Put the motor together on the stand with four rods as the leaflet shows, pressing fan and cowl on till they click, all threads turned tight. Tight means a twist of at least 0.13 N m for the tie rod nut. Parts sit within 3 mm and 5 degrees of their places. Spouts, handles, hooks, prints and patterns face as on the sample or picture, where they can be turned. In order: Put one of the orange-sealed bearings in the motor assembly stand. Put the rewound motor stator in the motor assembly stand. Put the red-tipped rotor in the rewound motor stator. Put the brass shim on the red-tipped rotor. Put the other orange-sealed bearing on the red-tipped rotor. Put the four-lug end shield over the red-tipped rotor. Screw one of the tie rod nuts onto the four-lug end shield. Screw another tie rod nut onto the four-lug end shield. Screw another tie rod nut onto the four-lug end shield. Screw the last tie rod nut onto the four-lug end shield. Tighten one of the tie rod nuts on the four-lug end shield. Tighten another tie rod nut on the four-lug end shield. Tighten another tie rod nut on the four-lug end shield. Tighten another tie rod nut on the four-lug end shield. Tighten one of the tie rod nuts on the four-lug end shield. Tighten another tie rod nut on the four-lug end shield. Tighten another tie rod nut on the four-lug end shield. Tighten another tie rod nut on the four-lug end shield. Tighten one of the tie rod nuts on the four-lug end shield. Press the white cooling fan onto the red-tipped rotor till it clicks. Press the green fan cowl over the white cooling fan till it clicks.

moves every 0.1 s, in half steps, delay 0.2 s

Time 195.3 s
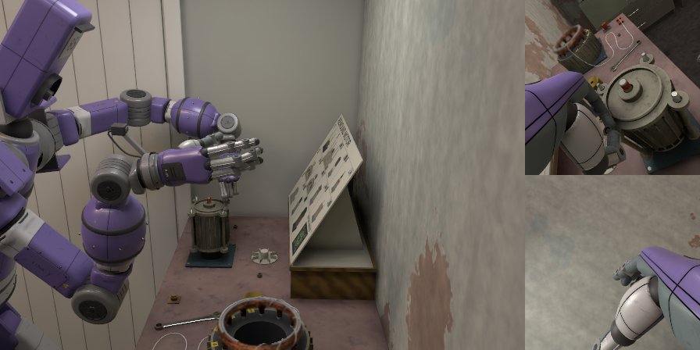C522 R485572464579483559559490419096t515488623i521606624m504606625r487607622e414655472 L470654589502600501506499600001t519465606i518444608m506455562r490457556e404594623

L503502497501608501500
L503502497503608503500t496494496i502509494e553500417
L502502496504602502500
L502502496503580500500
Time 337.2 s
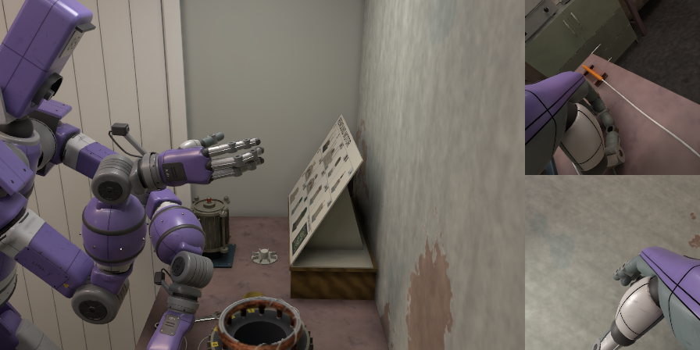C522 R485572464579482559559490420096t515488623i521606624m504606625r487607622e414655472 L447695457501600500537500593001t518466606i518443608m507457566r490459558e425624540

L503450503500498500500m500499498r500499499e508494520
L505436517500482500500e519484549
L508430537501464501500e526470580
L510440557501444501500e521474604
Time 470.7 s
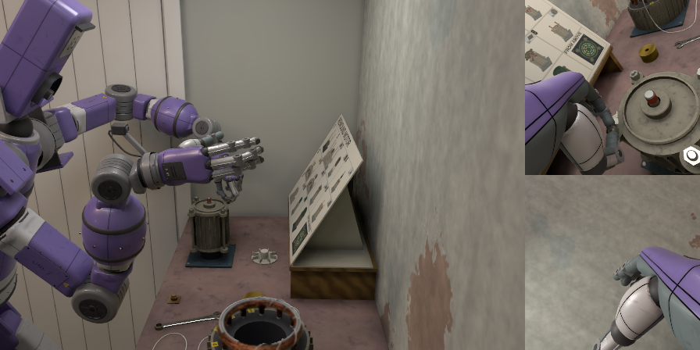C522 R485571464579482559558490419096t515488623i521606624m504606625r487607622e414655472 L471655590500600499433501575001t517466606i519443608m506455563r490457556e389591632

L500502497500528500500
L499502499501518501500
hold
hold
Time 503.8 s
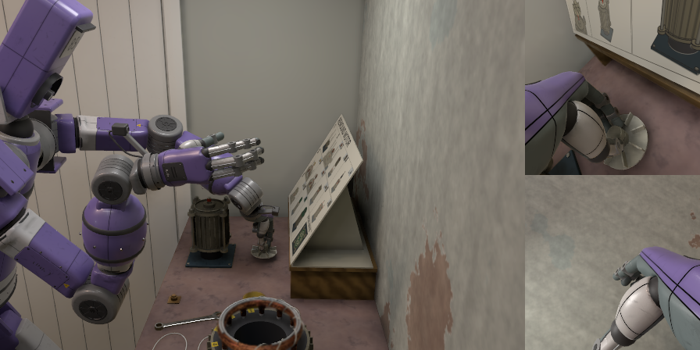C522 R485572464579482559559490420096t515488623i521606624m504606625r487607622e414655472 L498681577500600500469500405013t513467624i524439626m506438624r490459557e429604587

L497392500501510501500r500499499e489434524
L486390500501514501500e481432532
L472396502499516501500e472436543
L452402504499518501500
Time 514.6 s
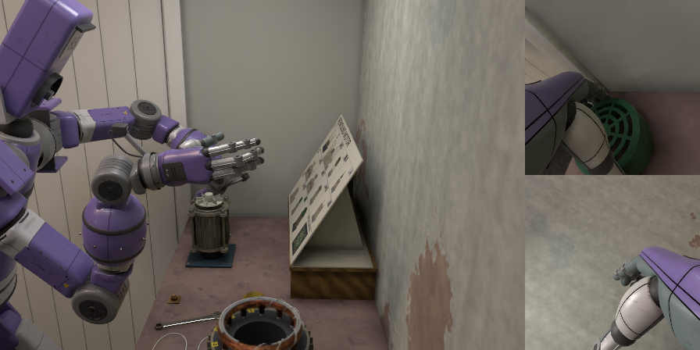C522 R485572464579483559559490420096t515488623i521606624m504606625r487607622e414655472 L454687628500600500563500423096t515518620i521389621m504388622r488388618e407601620

hold
Lt500496503i500502502m500505503r500504503
hold
Lt500495503i500504503m500505503r500505503
Lt500493502i500506503m500506501r500506501
Lt500499500i500506502m500506500r500507500
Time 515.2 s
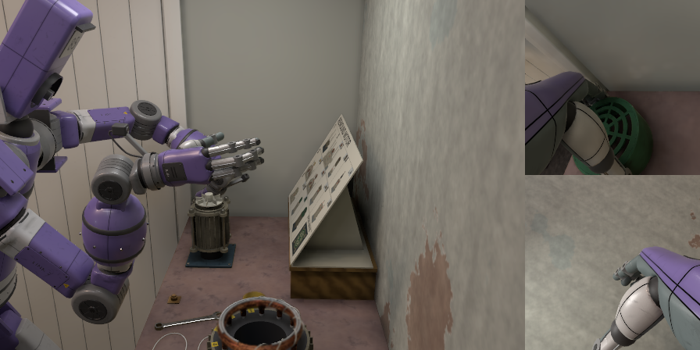C522 R485572464579482559559490420096t515488623i521606624m504606625r487607622e414655472 L454687628500600500563500423096t515515622i521390622m504392625r488391621e407602620

Li500502501
Lm500505500r500505500
Li500498499m500505500r500506500
Lm500505500r500506500
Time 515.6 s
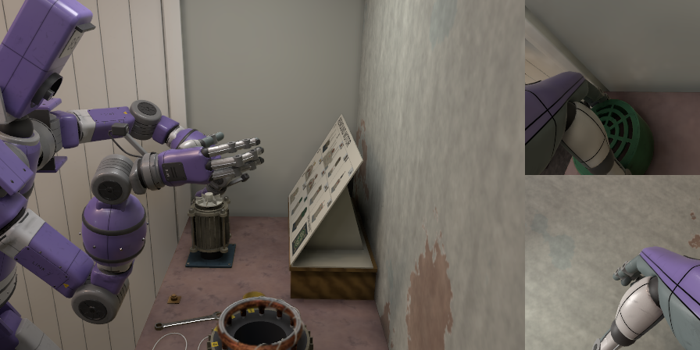C522 R485572464579482559559490420096t515488623i521606624m504606625r487607622e414655472 L454687628500600500563500423096t515515622i521394624m504398625r488399621e407602620

Lt500496501i500501500m501500500r500501500
Lt500483504i500505502m500501500
Lt500474505i500509503m500504501
Lt500470504i500513503m500507500
Lm500509500
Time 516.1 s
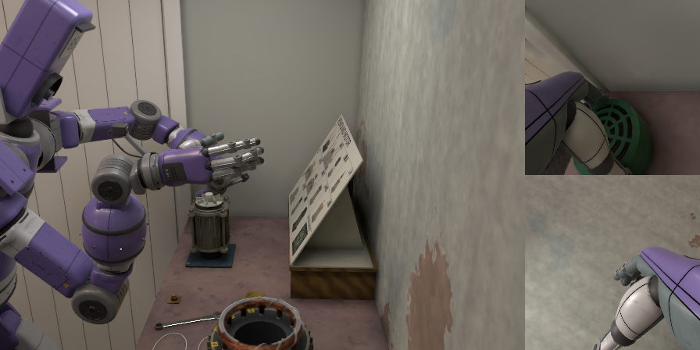C522 R485572464579482559559490420096t515488623i521606624m504606625r487607622e414655472 L454687628500600500563500423096t515513622i521394624m504401625r488403621e407602620

Lt500476503i499514504m500511500r500501500
Lm500513500r500505501
hold
hold
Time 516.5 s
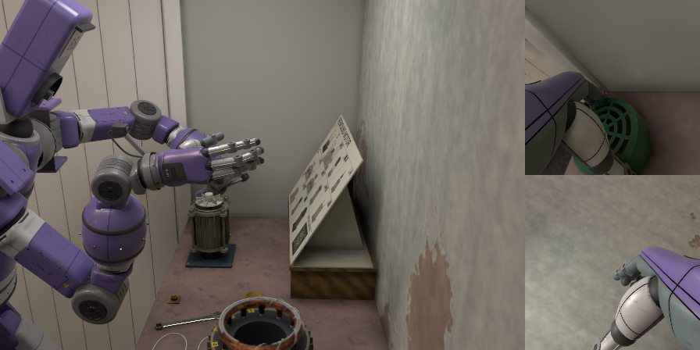C522 R485572464579482559559490420096t515488623i521606624m504606625r487607622e414655472 L454687628500600500563500423094t515506624i521394624m504399625r488402621e407601620

L500494500
L500484500i499515504m500511500r500502500e501486501
L500468500
L501450499499504499500
L500426500500508500500
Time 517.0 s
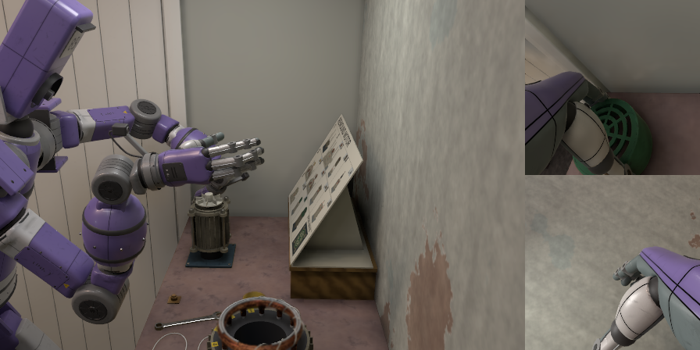C522 R485572464579483559559490420096t515488623i521606624m504606625r487607622e414655472 L454685628500600500564500423095t515507624i521395624m504401625r487404622e407600620

L500406500500510500500
L502394496499514501500e474450516
L502390487499516501500e476448512
L504392469500520500500e481452507
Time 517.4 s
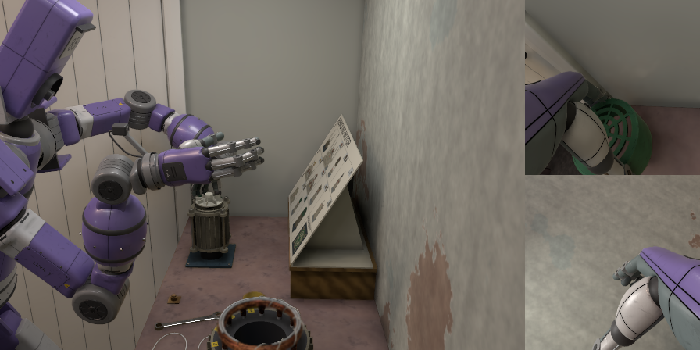C522 R485572464579482559559490420096t515488623i521606624m504606625r487607622e414655472 L454670628501600500560500420095t515508624i521395624m503401625r487404622e403593624

L506398451501524501500e493456498
L509410434501528501500e503460489
L513420421500530500500e513456479
L514430410500532500500e522448468
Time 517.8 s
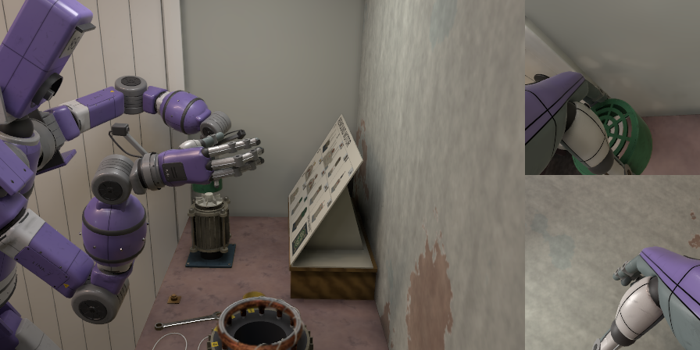C522 R485572464579482559559490420096t515488623i521606624m504606625r487607622e414655472 L455647622500600500547500412094t515508624i521395624m503401625r487404622e399583625

L514436404500532500500e524442461
L514440404499532501500t499477502m501510500r501501500e522436454
L514444401499534501500e525448451
L513460400500536500500e525462454
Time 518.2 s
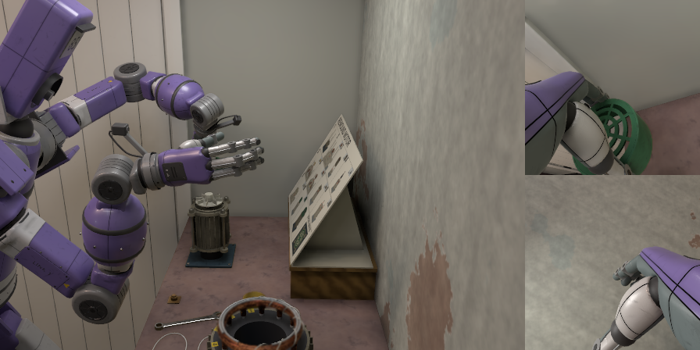C522 R485572464579482559558490419096t515488623i521606624m504606625r487607622e414655472 L457631603501600500525500403094t515508624i521395624m503401625r487404622e402572619

L512482403500538500500
L510522438500528500500
L503556475499516501500
L500556497499508501500
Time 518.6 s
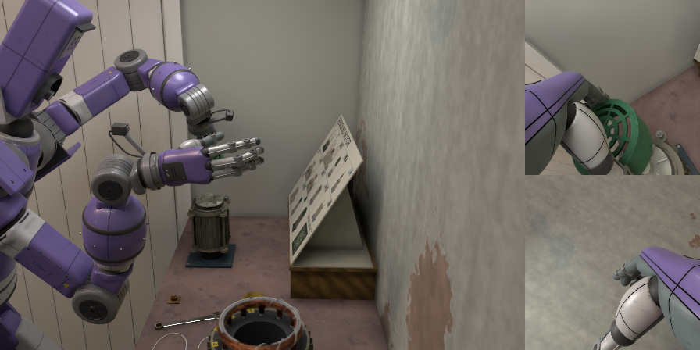C522 R485572464579482559558490419096t515488623i521606624m504606625r487607622e414655472 L460623582501600500498501400094t514507623i521396625m504401626r488404622e408563609

L499536501
L500514500499502499500
hold
hold
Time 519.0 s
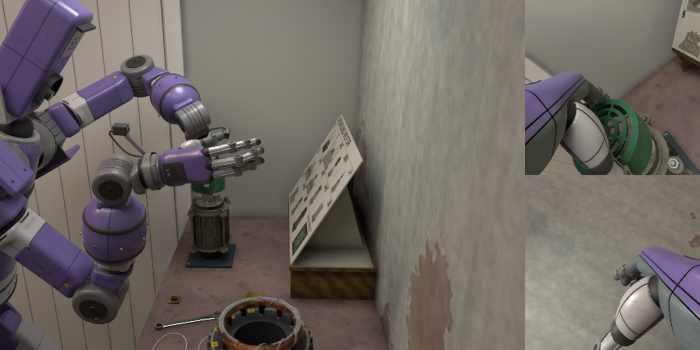C522 R485572465579483559559490420096t515488623i521606624m504606625r487607622e414655472 L461633579500600500490500401094t514507623i521396625m504401626r488404622e411567608

hold
L501508501
L501516501501498499500t501478503i498513503r500502500
L501524501
L500528500503498500500i498512503r500501500e509504492
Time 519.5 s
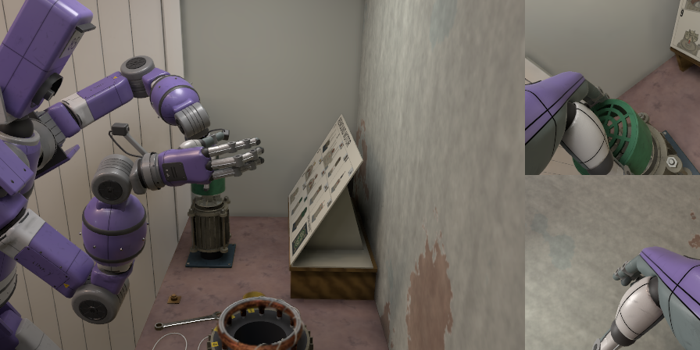C522 R485572464579482559559490420096t515488623i521606624m504606625r487607622e414655472 L461634579500600500489500401094t514507623i521396625m504401626r488404622e411568609

L500534500r500499500
L500534500
L500530500
L500522500
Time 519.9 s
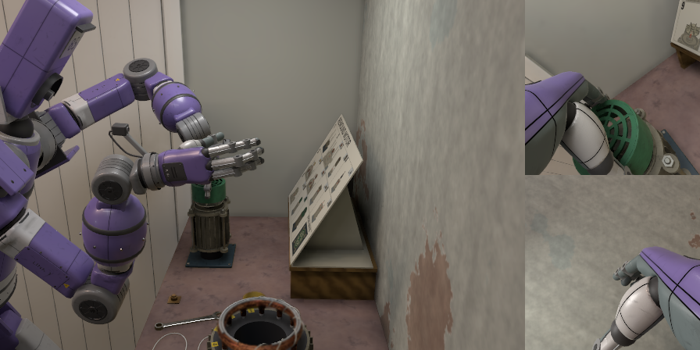C522 R485572464579483559559490419096t515488623i521606624m504606625r487607622e414655472 L461640579501600501491501400095t515509623i520396625m504402626r488404622e413569608

L500516500m501508500r500501500
L500510500
L500506500
hold
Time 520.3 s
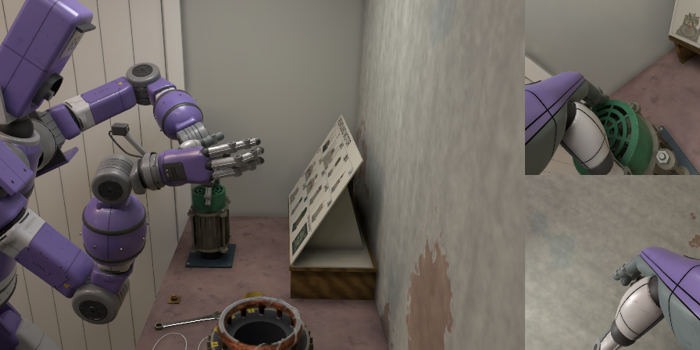C522 R485572464579483559559490420096t515488623i521606624m504606625r487607622e414655472 L461645579501600501491501400095t515509623i520396625m504402626r488404622e414572607

hold
L500506500t501471503i499515503m500509500
L500512500t502456501i499524505m500514500
L499518499t502452500i499526505m500515500
L500526500t502452499i499526504
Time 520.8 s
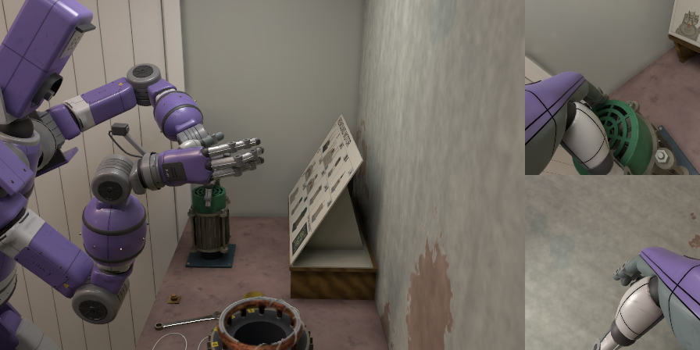C522 R485572464579482559559490420096t515488623i521606624m504606625r487607622e414655472 L461646579501600502491502400094t515509623i520396625m504402626r488404622e415573607

L499532501m501516500r500501500
L497536500t503449498i500526504m501513499
hold
L499536501
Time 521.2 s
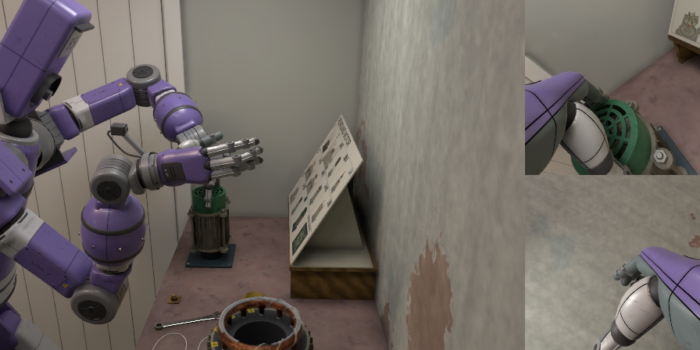C522 R485572464579482559559490420096t515488623i521606624m504606625r487607622e414655472 L461647579502600502491502400093t514507623i521395624m503402626r488404622e415573607

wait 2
L499530501
L499524501
L499514501
L499504501
